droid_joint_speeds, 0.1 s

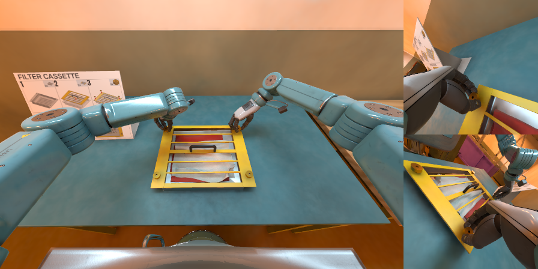R joints 84 27 -88 50 122 -77 -89, 558 -171 64, 0 0 -100, -24 97 0, 16, tips 14 31 124, 24 59 126, 6 64 126. L joints 80 20 -87 83 43 -104 118, 561 166 64, 0 0 -100, -53 -85 0, 16, tips 16 -29 125, 23 -59 125, 7 -62 125. Torso joints 329. Base. Head 0 50. Camera 138 0 520, 64 0 -77, 0 -100 0

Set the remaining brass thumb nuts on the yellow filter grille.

[0.00, 0.00, 0.00, 0.05, -0.01, 0.02, 0.04, 0.99, 0.000, 0.000, 0.000, 0.000, 0.000, 0.000, 0.000, 0.000, 0.000, 0.01, -0.04, 0.01, -0.07, 0.00, 0.01, -0.03, 0.99, -0.008, 0.013, 0.004, 0.001, -0.015, 0.004, 0.000, 0.000, 0.000, 0.000, 0.000, 0.000, 0.00, 0.00, 0.00]
